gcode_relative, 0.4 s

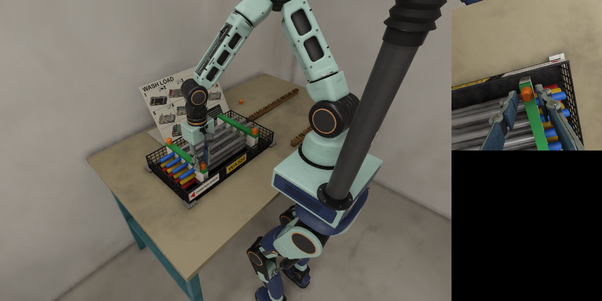R 354 239 130, -1 0 -100, -1 100 0, 36. Base. Camera -179 629 752, 55 -52 -65, -70 -71 -1

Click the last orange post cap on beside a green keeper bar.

G91 G1 X9.1 Y-15.6 Z56.0 A0.0 B-0.8 C-0.6 S44.1
